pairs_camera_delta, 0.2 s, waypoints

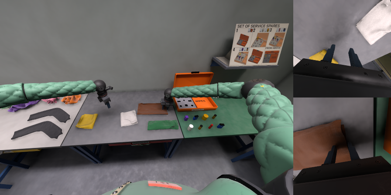R 186 110 984, -4 71 70, 100 3 3, 36. L -338 66 845, 0 72 70, 69 50 -52, 44. Base. Head -5 44. Camera 1581, 0 -71 -70

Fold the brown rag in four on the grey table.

R: position x=-2 y=+3 z=+2 rotation rx=+0.0 ry=+0.0 rz=-0.1 grip=-6 | L: position x=+0 y=+0 z=+0 | base forward=+0 left=+0 turn_left=+0.0 | head pan=-0.1 tilt=+0.1
